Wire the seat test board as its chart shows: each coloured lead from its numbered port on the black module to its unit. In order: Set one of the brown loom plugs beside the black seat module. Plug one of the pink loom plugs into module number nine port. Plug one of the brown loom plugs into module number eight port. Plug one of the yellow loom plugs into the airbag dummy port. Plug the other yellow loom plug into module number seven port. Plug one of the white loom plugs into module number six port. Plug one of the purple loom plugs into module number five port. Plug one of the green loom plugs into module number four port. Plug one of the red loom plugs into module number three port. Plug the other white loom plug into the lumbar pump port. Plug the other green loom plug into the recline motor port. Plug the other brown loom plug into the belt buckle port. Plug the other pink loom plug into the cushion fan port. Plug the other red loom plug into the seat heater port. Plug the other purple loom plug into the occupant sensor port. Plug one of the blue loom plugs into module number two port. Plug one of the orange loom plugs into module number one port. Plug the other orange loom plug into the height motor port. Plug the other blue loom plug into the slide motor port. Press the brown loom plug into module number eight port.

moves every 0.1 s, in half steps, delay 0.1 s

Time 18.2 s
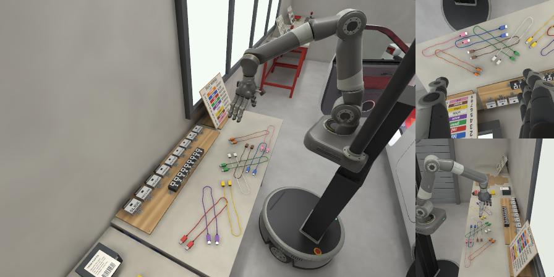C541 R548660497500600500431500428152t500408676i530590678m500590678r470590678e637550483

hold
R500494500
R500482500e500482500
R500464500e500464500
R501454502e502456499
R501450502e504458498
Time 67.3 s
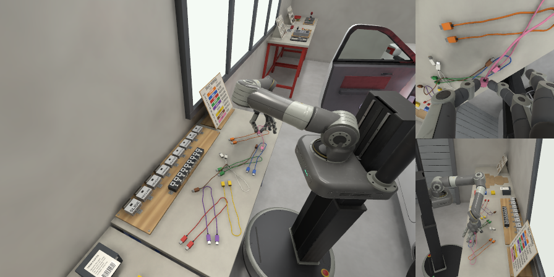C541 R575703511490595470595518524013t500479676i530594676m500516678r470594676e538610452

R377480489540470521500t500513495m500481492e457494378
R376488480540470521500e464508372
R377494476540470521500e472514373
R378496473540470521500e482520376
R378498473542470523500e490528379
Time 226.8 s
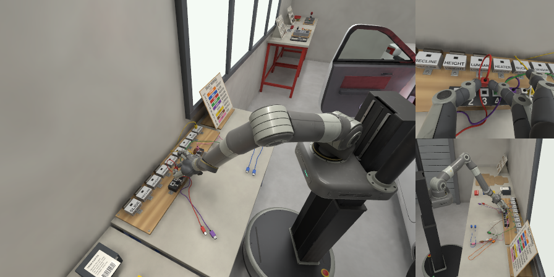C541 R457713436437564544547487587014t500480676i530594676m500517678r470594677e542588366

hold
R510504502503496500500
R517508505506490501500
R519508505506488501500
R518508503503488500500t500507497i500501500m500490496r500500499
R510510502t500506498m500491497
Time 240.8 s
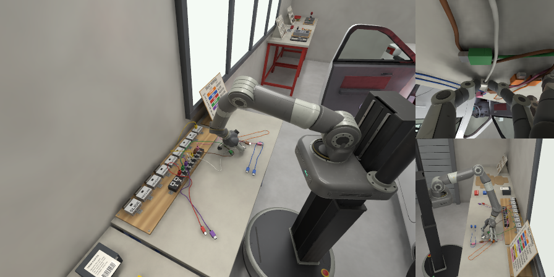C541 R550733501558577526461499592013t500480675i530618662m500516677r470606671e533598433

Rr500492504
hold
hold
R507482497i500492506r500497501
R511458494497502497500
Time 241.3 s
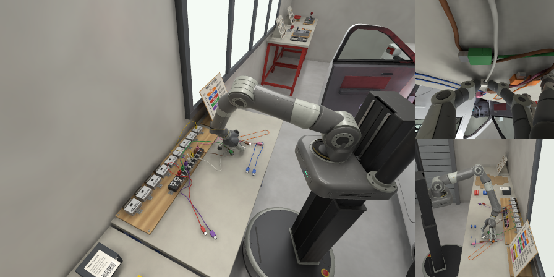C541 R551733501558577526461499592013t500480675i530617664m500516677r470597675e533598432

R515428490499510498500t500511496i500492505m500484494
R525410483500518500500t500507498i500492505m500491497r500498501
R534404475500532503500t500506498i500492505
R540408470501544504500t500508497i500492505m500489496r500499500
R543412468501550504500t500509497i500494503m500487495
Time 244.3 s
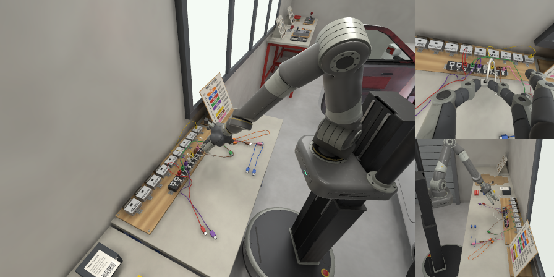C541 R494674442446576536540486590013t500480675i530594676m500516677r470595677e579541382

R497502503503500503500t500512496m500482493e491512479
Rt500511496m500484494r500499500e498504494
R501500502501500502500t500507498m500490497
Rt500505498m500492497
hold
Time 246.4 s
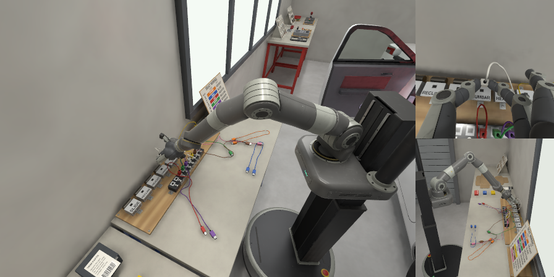C541 R433701447433567532540495592013t500480675i530594676m500516678r470595677e537583388

R494556505
R498534501
R500516500t500510496m500483493r500499500
Rt500506498m500489496
Rt500505499m500491497
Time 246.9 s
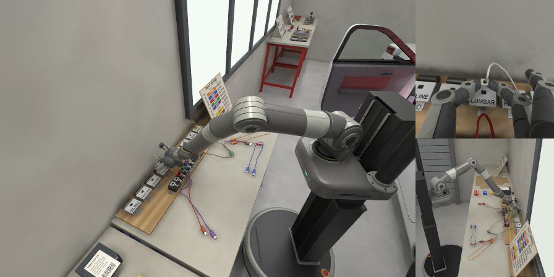C541 R430715448431565532539497592013t500480675i530594676m500516678r470595677e531595389

hold
hold
R503498497504502492500t500506498
R507498497507506484500
R511498494508506481500t500507497m500490496r500501500
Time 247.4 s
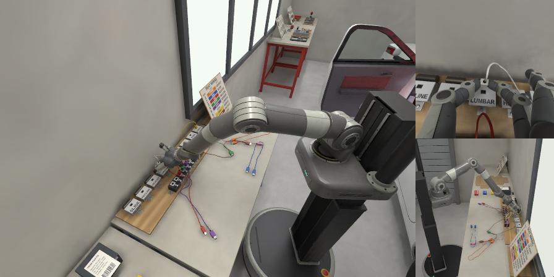C541 R430715448433566533540495592014t500479676i530594676m500516678r470594677e532595388

R512500496507506484500t500509497m500488496
R506504498505504491500t500507497m500490496
R502512499t500506498m500491497
R500512500
R498508501
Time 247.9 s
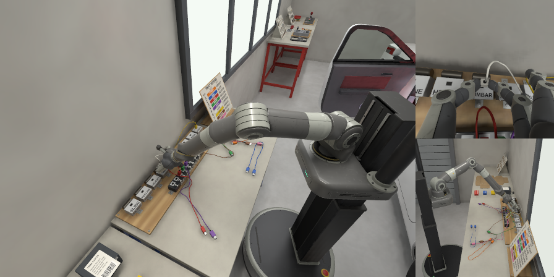C541 R433716447442572539542485590013t500480676i530594676m500516678r470595677e532597383

R500508500
R500510500
R500510500
R500508500
Rm500489496
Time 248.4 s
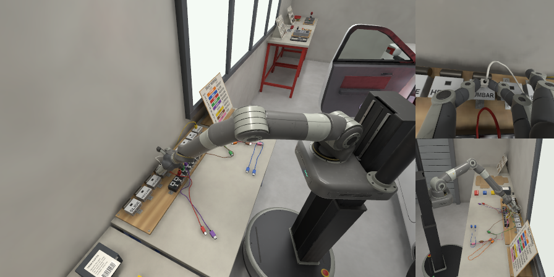C541 R432718447442572539542485589014t500480676i530594676m500516678r470595677e532599383

Rt500508497m500487495
Rt500509497m500485494
R501504502t500511496m500483493
Rt500512496m500482493
Rt500513495m500480491
Rt500515494i500501499m500476489r500501499
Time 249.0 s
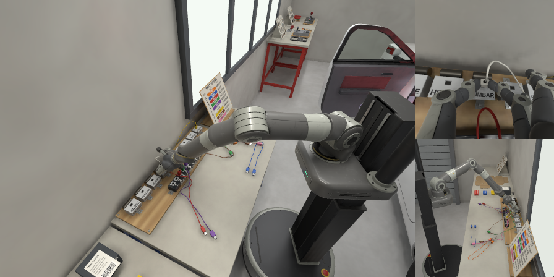C541 R432719447442571539542485590013t500480676i530594676m500516678r470595677e532600383

R501510502t500521490i500502499m500467483
R501518502t500522490i500501500m500466482
R500522503r500499500
R500524503r500499500
R501528502499500498500
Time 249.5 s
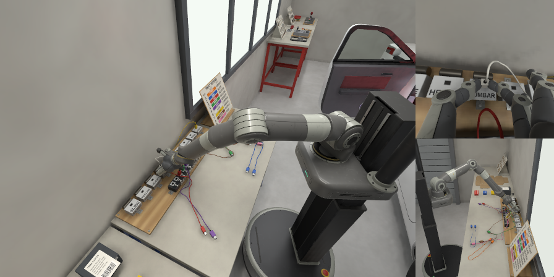C541 R432720447442571539542485590011t500481675i530596676m500516677r470595676e531601382

R500528503
R500522503
hold
hold
R498510501
R500500500t500516494m500473488
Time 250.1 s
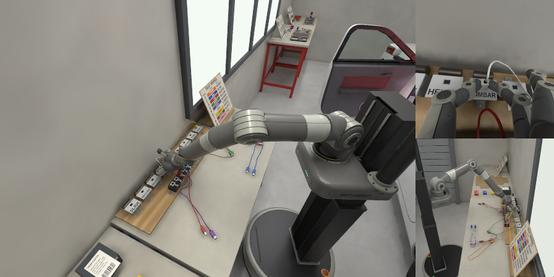C541 R432722447441571539542486590011t500482674i530595676m500516677r470594676e531602383

R500498500t500506498m500490497
Rt500499500m500501500
R499500498m500501500
hold
hold
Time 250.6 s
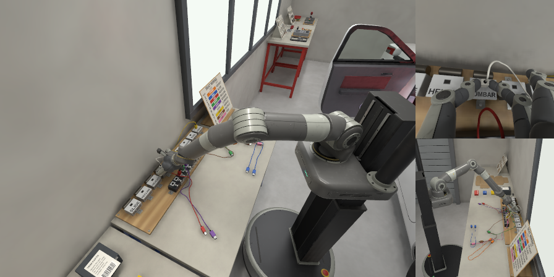C541 R432721447442572539542486590015t500480675i530595676m500518678r470594676e531601383

Rt500500499i500502499m500500499r500502499
R505492496
R515484490t500498499m500501499
R529482485500508500500t500498500m500501499
R539484479500516500500t500499500
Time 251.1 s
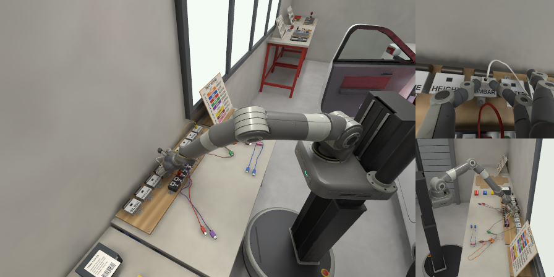C541 R435719445442572539543486589017t500479674i530597675m500520677r470596675e532599382

R548480477500524500500t500499501i500514492m500502501r500513493
R554468474500528500500t500498501i500519489r500520488
R554446474502520499500i500519488r500528482
R552428481500508497500t500498501i500515489r500524482
R554432497495500491500i500510492r500521481
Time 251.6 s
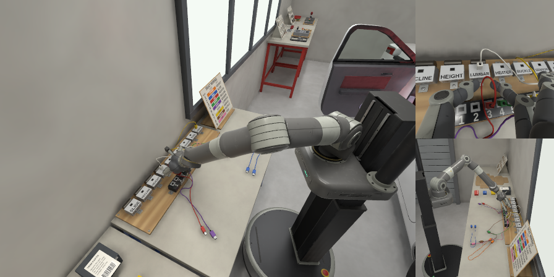C541 R448709439450572548558486581022t500477675i530615665m500522678r470619662e541594364

R560446513487498484500i500507494r500507493
R560458523484496480500r500501499
R564472538481494477500i500502498r500498502
R569484550480492475500r500498502
R568492555480490475500r500499501e520438633
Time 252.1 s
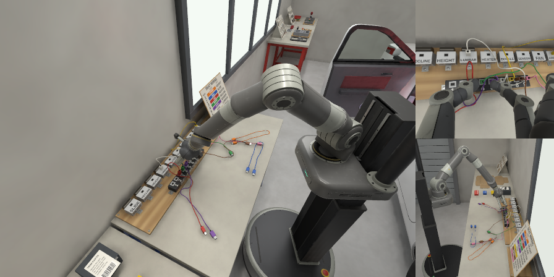C541 R466697444461585537553488584023t500476676i530624657m500522678r470626656e548567381

R567494557480488475500e521454622
R565496555481488477500r500499500e524464619
R568498558484484480500e531472614
R573500565486478483500r500501499e538476608
R576498565490474488500r500503497e543478601
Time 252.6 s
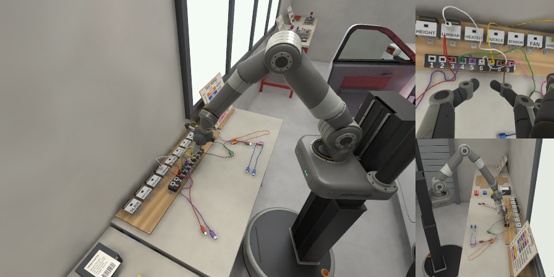C541 R483697457475595521541491591023t500476676i530624657m500522678r470622660e555554412

R567500554497478497500r500503497e545480582
R558508543503482507500r500504496e544484567
R551510538506484513500
R549512538506486513500r500505496
R541536531505488516500
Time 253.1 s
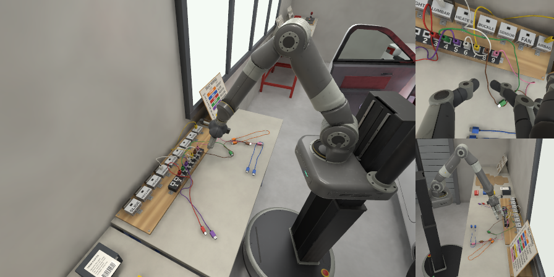C541 R501698471472595515522491597023t500476676i530624657m500522678r470621660e567549434

R530560522505488519500
R516556510503492513500r500501499
R504538502
R499520498
hold
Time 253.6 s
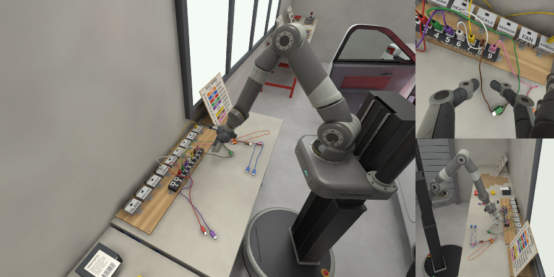C541 R507709476460590516514489598023t500476676i530624657m500522678r470625657e572556453

hold
hold
hold
R502518499
R504536502
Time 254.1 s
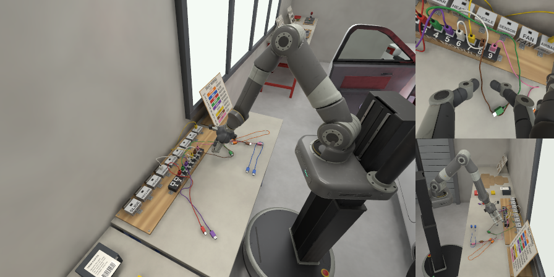C541 R507711476460590516515490598023t500476676i530624657m500522678r470625657e571556454

R505552503
R505560503
R503562500
R498556501
R498542501
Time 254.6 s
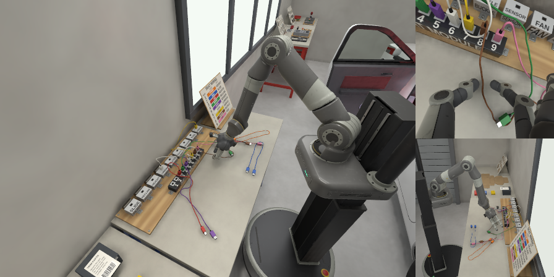C541 R508726476460590515515490598023t500476676i530624657m500522678r470625657e565568461

R500528500
R502514499
R500504500
hold
Rt500504500m500496500
Rm500495500
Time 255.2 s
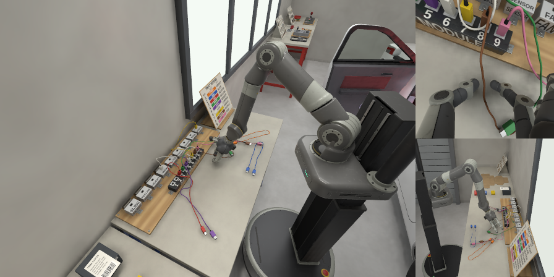C541 R508731477460590516515490598023t500476676i530624657m500522678r470625657e562574463

Rt500505500m500495500
Rt500505500m500495500
Rt500504500m500495500
Rt500504500m500495500
Rt500504500m500495500
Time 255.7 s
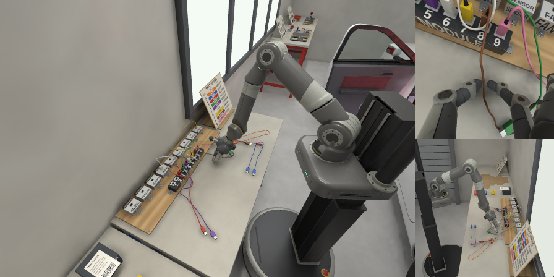C541 R508731477460590516515490598009t500482676i530624657m500514678r470625657e562574463

Rt500504500m500495500
Rt500504500m500495500
Rt500504500m500496500
R503498500t500504500m500497500
R514494499500498500500t500501500m500497499
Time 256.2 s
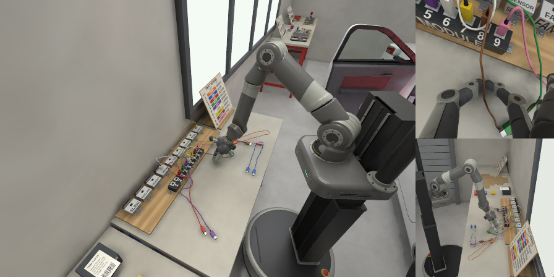C541 R508731477460590516515490598000t500487676i530624657m500509679r470625657e562574463

R530490496500494500500t500504499i500496503m500492497r500497502
R546488493500492500500t500503499i500494505m500493498r500494505
R556486493500492500500i500494505m500494498r500493506
R559486493500492500500t500505498i500494505m500491496r500492506e539482520
R561488492500490500500t500506498i500492506r500492506e542484520
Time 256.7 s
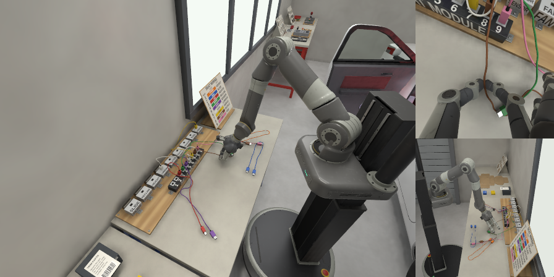C541 R519728475459590514509489599000t500488676i530619662m500507679r470619662e569570467

R562492491498490501500i500492506r500492506e542488523
R562494491498490501500i500492505r500492505e543490524
R562492494500492500500i500492505r500492505e546490522
R559490496500492500500i500492505e549488519
R551482505499490498500i500493504r500494504e554482516
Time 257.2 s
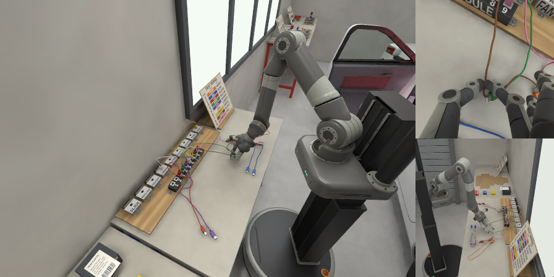C541 R536726473458590510500489599000t500489676i530607669m500507678r470606670e580566472

R538476515499492498500i500494503r500494503e556478509
R524478520500494500500i500496502r500496502e548480505
R514482517e537486504
R506488511497498500500r500499500e520492502
Re507498502
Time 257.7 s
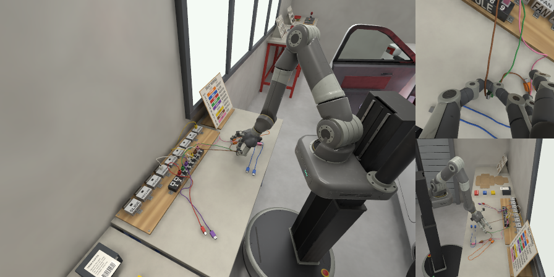C541 R544720477457590508494489599000t500489676i530600673m500507678r470600674e593561474

R500500500500500500500
hold
hold
R501500502
hold
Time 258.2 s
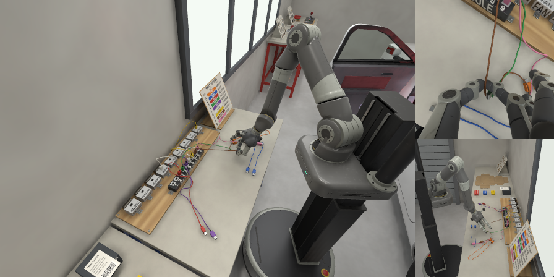C541 R544720477457590507494489599000t500489676i530600673m500507678r470599674e594561474

hold
hold
R509500498499500496500
R517498496497500493500
R527498496494502489500
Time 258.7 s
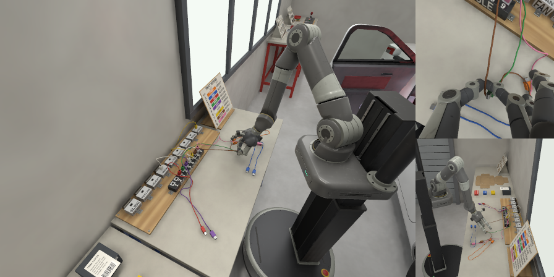C541 R545720477459591506493490599000t500489676i530600673m500507678r470599674e594561474

R533498499494502487500
R534502501493500485500
R532506505493500485500t500503498i500502499m500494497r500503499
R532508508493500485500t500504498i500503498m500493497r500504498
R530510509493500485500m500492497
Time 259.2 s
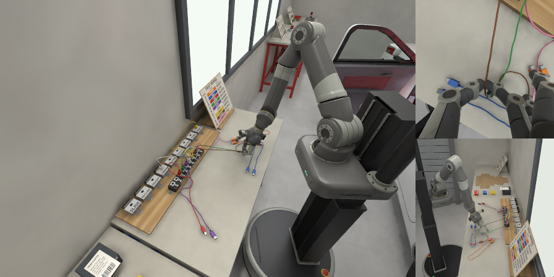C541 R553721477470596501493497600000t500489676i530601673m500507678r470601673e597558473

R525508508494500489500t500505498i500501500m500491496r500501500
R519506505495500491500i500499501r500499501
R514502501r500498501
Ri500498501r500497501
R506500501i500498501
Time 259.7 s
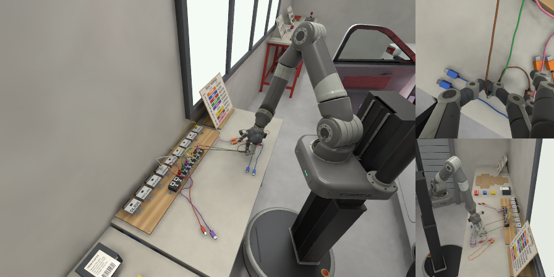C541 R558722478478597497493501600000t500489676i530602673m500507678r470602673e599560475

hold
R503500500
hold
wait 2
R507500499499500498500
R512500498497500497500
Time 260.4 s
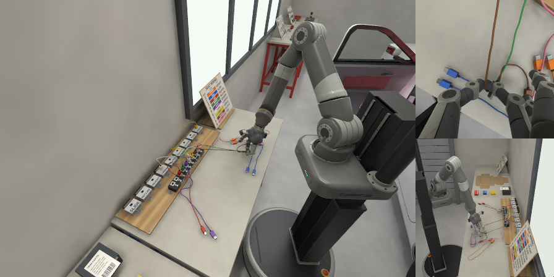C541 R558722479478598497493501600000t500489676i530600673m500507678r470600673e599559475

R514502499499502496500
R514502499499502496500
R516500497496500495500
R519500498496500495500
R500500500500500500500
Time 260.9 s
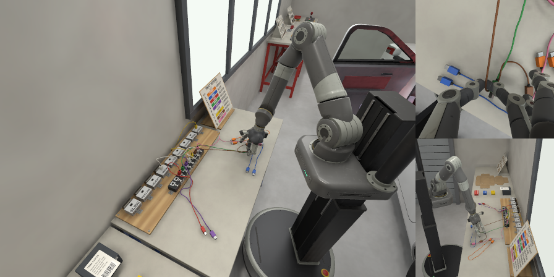C541 R560722478482598495493503600000t500489676i530600673m500507679r470600673e600559475

hold
hold
hold
hold
hold
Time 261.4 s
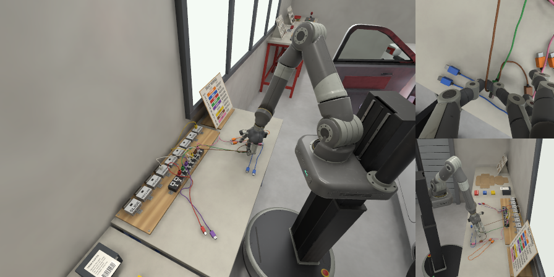C541 R560722478481598495492503600000t500489676i530600673m500507678r470600673e599559475

R498492494499506496500
R489484483499512496500
R481480461499518496500
R476478442499524496500
R479484432501526494500
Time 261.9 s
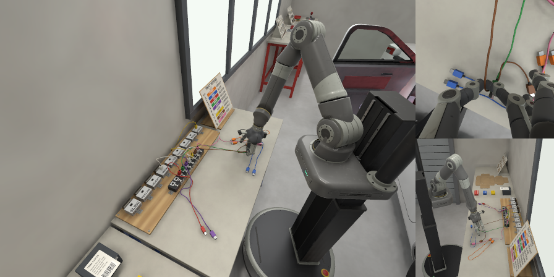C541 R557720474484599496501504600000t500489676i530600673m500507678r470600673e594556470

R481490428502526496500
R482492427501526494500
R482496427499526496500
R476498429499526496500
R472502430501526494500
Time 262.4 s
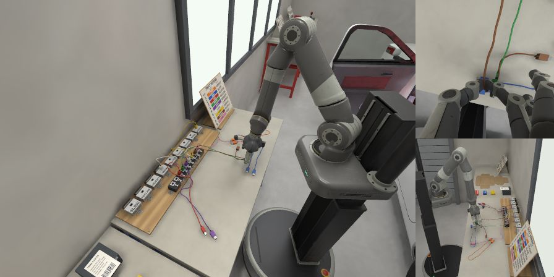C541 R552717457488599500524503597000t500489676i530600674m500507678r470600673e577551451

R467504431501524494500
R466506432501524494500
R467506440499524496500
R467506447499522496500
R473506460500518497500
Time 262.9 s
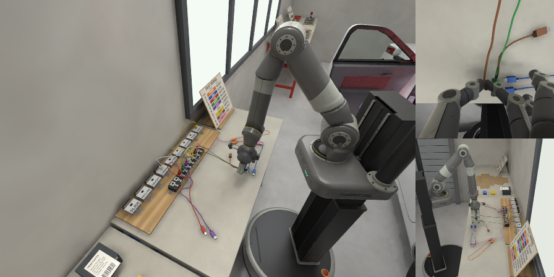C541 R543718436493600502550502587000t500489676i530600674m500507678r470600673e563551430

R482504471500512497500
R491502486
Rt500504499m500492497
Rt500502499i500503498m500494498r500504498
R502500499i500506497r500506497
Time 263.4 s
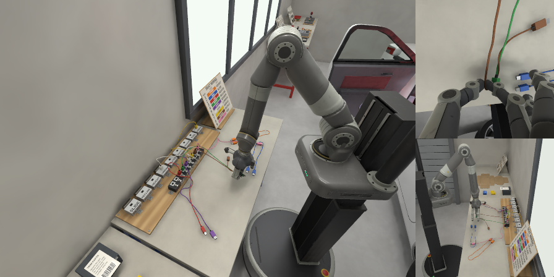C541 R539719430495600503558500581000t500489676i530600674m500507678r470600673e558553421

Ri500507496r500507496
Rt500503499i500506497r500506497
Ri500504497
R499500498i500503498r500503498
R491502489500506500500
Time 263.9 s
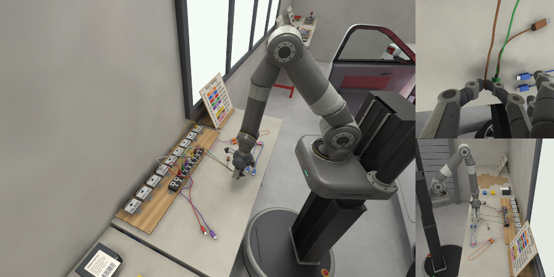C541 R539719430495600503558500582000t500489676i530608669m500507679r470609669e558553421

R482502478500512500500
R471504464500516500500
R462506456501520502500
R458508454500522500500
R455508454500522500500t500504499i500499501m500493497r500499501
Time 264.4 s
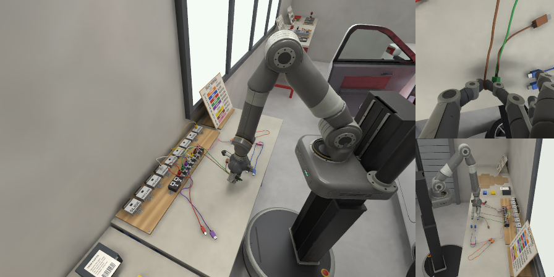C541 R533720423495600504567501574000t500489676i530610668m500507679r470610668e555554412

R455506457500522500500t500504498i500498502r500497502
R452506459500522500500t500505498i500495503m500492496r500495503
R453506464500520500500i500495503m500491496r500494503e488518450
R455506467501518502500r500494503
R467506475501516502500i500496502
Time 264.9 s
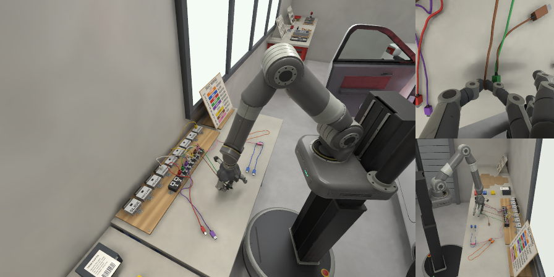C541 R519722412497600504581500558000t500489676i530606671m500507678r470606671e551559396

R478502482500510500500i500496502r500497502
R490500490i500496502
R496500495498502501500r500498501
hold
hold
